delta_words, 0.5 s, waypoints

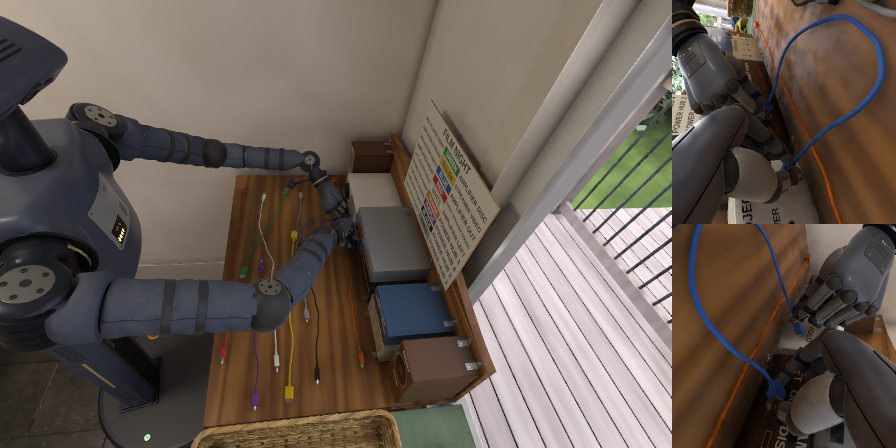R 125 827 679, 64 76 10, -13 -1 99, 5, tips 15 32 124, 17 60 125, 7 45 62, -10 43 56, -22 42 51. L 93 831 792, 64 77 2, -9 6 99, 0, tips 19 -38 124, 17 -56 126, 6 -44 70, -10 -41 62, -21 -40 56. Base. Camera 870, 7 74 67, 100 -9 0

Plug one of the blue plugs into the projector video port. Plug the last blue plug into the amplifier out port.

R right 9 down 2 near 2 tipaway 0 close 5t500534484i505468483m500500500r500500500l501499501 L right 14 up 2 away 4 tipright 1 open 1t496500500i500504499m500500501r500500500l500500501 B500500500
